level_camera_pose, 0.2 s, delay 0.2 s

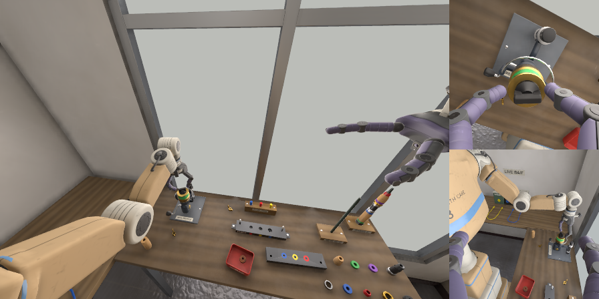R 246 159 225, -95 31 -3, -3 1 100, 126, tips 0 -74 146, 0 74 147. L -206 551 470, 0 100 2, 95 -1 30, 45, tips 0 32 146, 0 -29 146. Base. Camera 740, 0 58 81, 100 0 0
R561540306405531497497501600126t500500500i500500500 L448638367500600502595499530045t500500500i500500500 B500500500

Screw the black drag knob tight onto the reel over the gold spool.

L450639365500600500595500530043t500498500
